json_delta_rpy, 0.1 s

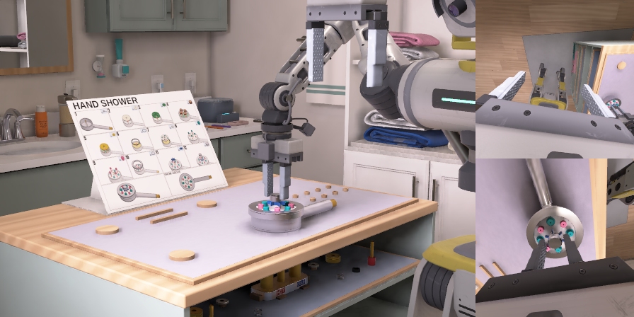R 144 -463 87, 0 0 -100, -22 98 0, 35. L 401 44 378, 0 0 -100, 0 -100 0, 110. Base. Camera 1066 803 442, -54 -83 -18, -84 54 0

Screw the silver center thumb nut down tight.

{"right": {"position": {"x": -0.1, "y": -0.3, "z": 0.4}, "rotation": {"roll": -0.1, "pitch": 0.0, "yaw": 8.5}}}
